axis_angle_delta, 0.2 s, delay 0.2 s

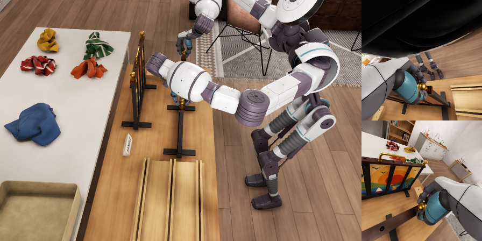R 623 -219 393, 0 1 -100, 52 -85 -1, 17, tips 21 40 152, 34 78 154, 8 76 154. L 690 214 395, 0 -1 -100, 96 29 0, 18, tips 21 -38 152, 34 -77 155, 9 -75 154. Base. Camera 884 1494 1453, -11 -73 -67, -99 11 4

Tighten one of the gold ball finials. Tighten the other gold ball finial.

right position: -0.1 0.0 0.0; rotation: 0.00 -0.03 1.00 5.0; gripper: 1.8; thumb: 0.0 -0.1 0.0; index: 0.0 0.1 0.0; middle: 0.0 0.1 0.0
left position: 0.0 0.0 0.0; rotation: 0.11 0.02 0.99 5.7; gripper: 2.0; thumb: 0.0 0.1 0.0; index: 0.0 -0.1 0.0; middle: 0.0 -0.1 0.0
base: 0.0 0.0 0.0
